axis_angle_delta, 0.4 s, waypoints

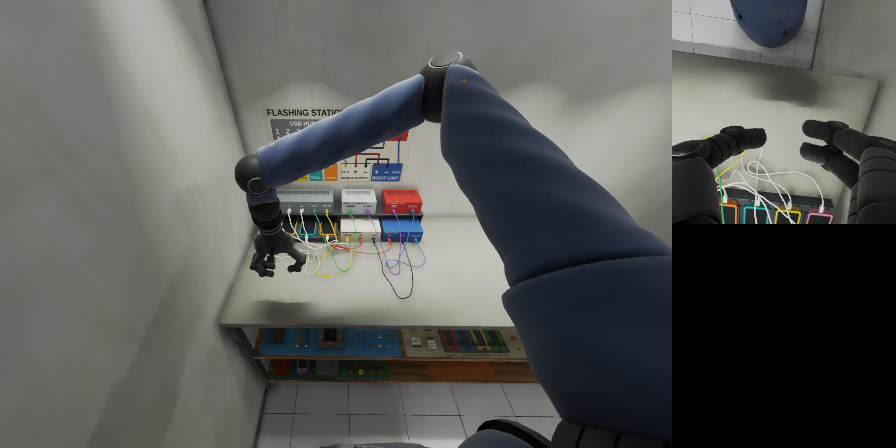R 626 92 163, 0 0 -100, 9 100 0, 40, tips 0 -32 159, 15 30 161, -15 30 160. Base. Camera 142 -16 758, 75 -11 -65, -15 -99 0

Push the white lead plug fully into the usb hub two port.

done
